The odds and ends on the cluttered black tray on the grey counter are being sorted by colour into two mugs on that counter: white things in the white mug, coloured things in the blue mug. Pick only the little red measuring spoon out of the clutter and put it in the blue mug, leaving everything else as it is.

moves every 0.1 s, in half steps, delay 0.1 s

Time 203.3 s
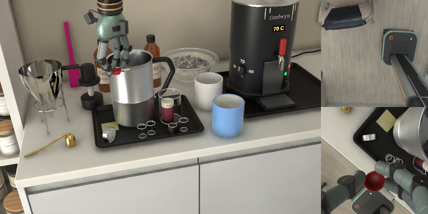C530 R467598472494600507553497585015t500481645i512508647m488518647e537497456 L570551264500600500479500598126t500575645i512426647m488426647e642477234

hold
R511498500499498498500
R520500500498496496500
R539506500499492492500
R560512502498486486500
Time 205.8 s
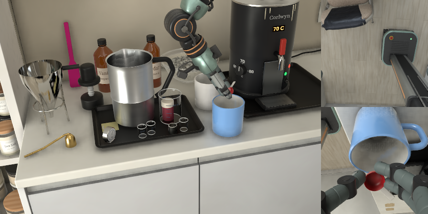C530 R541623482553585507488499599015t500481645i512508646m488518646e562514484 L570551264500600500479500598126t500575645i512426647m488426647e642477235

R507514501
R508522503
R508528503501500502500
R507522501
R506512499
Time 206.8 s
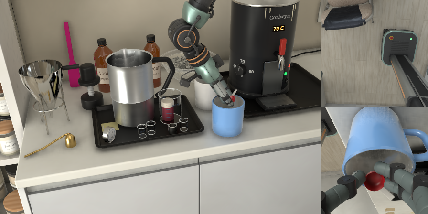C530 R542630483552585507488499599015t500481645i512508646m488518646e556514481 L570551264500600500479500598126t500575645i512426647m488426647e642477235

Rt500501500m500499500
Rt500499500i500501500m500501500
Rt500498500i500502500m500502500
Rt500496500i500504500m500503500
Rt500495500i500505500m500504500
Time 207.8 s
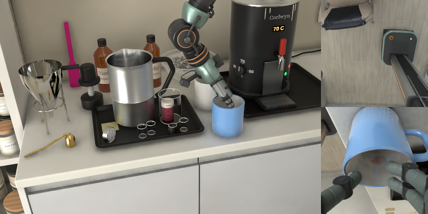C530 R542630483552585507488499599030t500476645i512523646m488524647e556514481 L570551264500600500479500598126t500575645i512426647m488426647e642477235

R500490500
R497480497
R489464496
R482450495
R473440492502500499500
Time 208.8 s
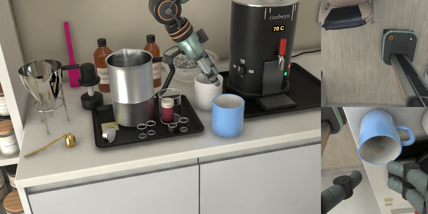C530 R530610479552585508487498599030t500476645i512523646m488524647e558506480 L570551264500600500479500598126t500575645i512426647m488426647e642477235

R489478496
R495486498
hold
hold
hold
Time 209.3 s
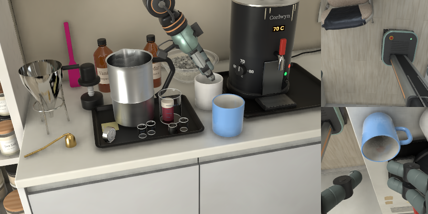C530 R528607478552585508488498599030t500476645i512523646m488524647e556504479 L570551264500600500479500598126t500575645i512426647m488426647e642477235

hold
hold
hold
hold
hold
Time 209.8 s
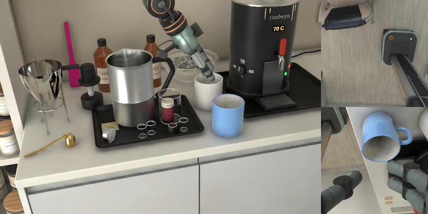C530 R528607478552585508488498599030t500476645i512523646m488524647e556504479 L570551264500600500479500598126t500575645i512426647m488426647e642477235

hold
hold
hold
hold
hold
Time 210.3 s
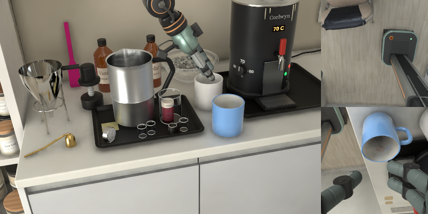C530 R528607478552585508488498599030t500476645i512523646m488524647e556504479 L570551264500600500479500598126t500575645i512426647m488426647e642477235

hold
hold
hold
hold
hold
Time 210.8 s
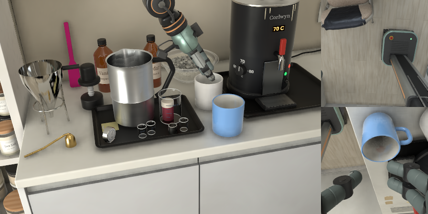C530 R528607478552585508488498599030t500476645i512523646m488524647e556504479 L570551264500600500479500598126t500575645i512426647m488426647e642477235

done
